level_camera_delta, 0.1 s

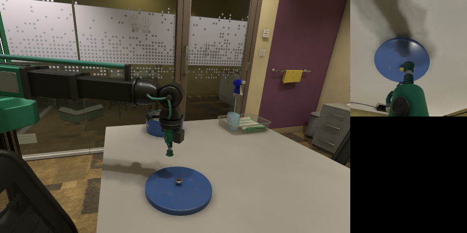R -6 305 538, 0 100 0, 47 0 88, 40. Camera 391, 1 31 95, 100 -4 0

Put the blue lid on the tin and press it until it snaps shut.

R503517466500500500500
